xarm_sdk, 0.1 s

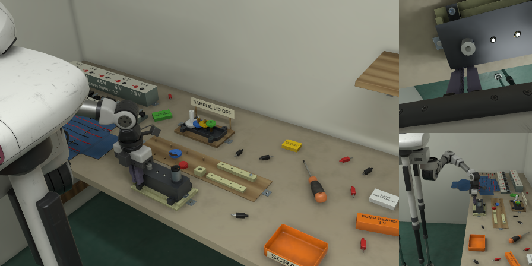R 585 47 46, 0 -1 -100, -13 -99 1, 8. Camera -229 -677 892, 72 44 -55, 49 -87 -6
arm.set_servo_cartesian([584.8, 47.3, 45.5, 179.7, 0.0, -7.5])
arm.set_gripper_position(59)

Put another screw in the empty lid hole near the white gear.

arm.set_servo_cartesian([584.8, 47.2, 43.2, 179.7, 0.0, -7.5])
arm.set_gripper_position(0)
